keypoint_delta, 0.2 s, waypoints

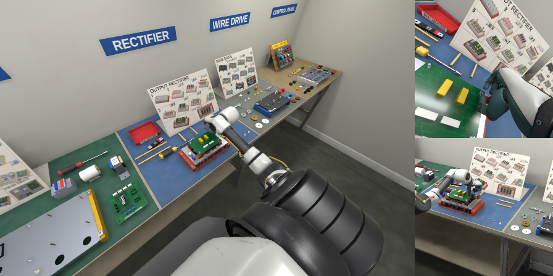R 12 613 599, -5 100 7, -57 -8 82, 7, tips 17 31 106, 18 63 108, 6 43 74, -10 41 64, -21 39 58. Base. Head -39 48. Camera 698, 0 75 67, 100 0 0

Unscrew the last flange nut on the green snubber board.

R497502498498500498518501507t500501500i501499500m500500500r500500501l500500502 B500500500 E502500
